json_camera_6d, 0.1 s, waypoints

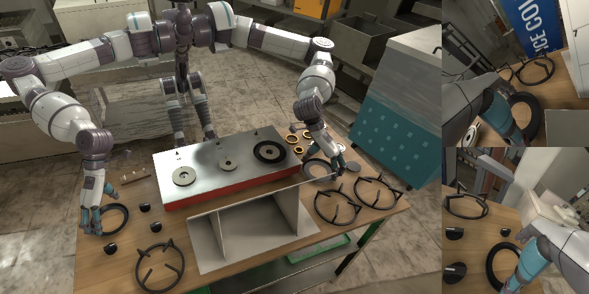R -393 224 876, 2 72 70, -19 69 -70, 119, tips 21 -11 153, 34 128 154, 9 128 155. L 398 80 1032, 2 72 70, -75 -45 49, 113, tips 21 9 153, 34 -125 155, 9 -125 154. Base. Camera 817, -2 -71 -70
{"right": {"position": [-0.393, 0.224, 0.876], "rotation": [0.981, 0.120, -0.152, -0.193, 0.686, -0.702], "gripper": 0.119, "thumb": [0.021, -0.011, 0.153], "index": [0.034, 0.128, 0.154], "middle": [0.009, 0.128, 0.155]}, "left": {"position": [0.398, 0.080, 1.032], "rotation": [-0.660, 0.534, -0.529, -0.751, -0.447, 0.486], "gripper": 0.113, "thumb": [0.021, 0.009, 0.153], "index": [0.034, -0.125, 0.155], "middle": [0.009, -0.125, 0.154]}, "base": [0.000, 0.000, 0.000]}

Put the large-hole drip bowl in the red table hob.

{"right": {"position": [-0.392, 0.224, 0.876], "rotation": [0.981, 0.121, -0.152, -0.193, 0.686, -0.701], "gripper": 0.119, "thumb": [0.022, -0.012, 0.152], "index": [0.034, 0.128, 0.154], "middle": [0.009, 0.128, 0.155]}, "left": {"position": [0.399, 0.082, 1.034], "rotation": [-0.665, 0.531, -0.525, -0.746, -0.453, 0.488], "gripper": 0.112, "thumb": [0.021, 0.008, 0.154], "index": [0.033, -0.124, 0.155], "middle": [0.009, -0.124, 0.154]}, "base": [0.000, 0.000, 0.000]}
